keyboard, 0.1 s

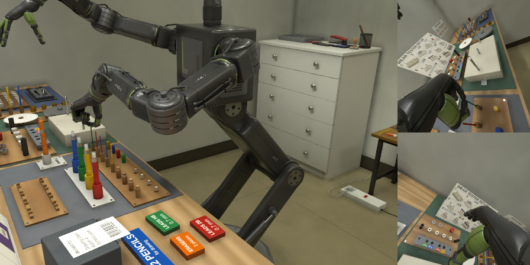R -580 150 1232, 0 100 0, -90 0 -44, 96, tips 15 -12 123, 21 106 124, 4 106 125, -13 107 122, -28 104 102. L -362 415 1135, -6 100 4, 90 7 -43, 0, tips 18 -36 107, 19 -51 108, 7 -44 70, -10 -41 62, -21 -40 56. Base. Camera 505, 0 36 93, 100 0 0

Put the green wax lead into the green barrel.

L> r10 s1
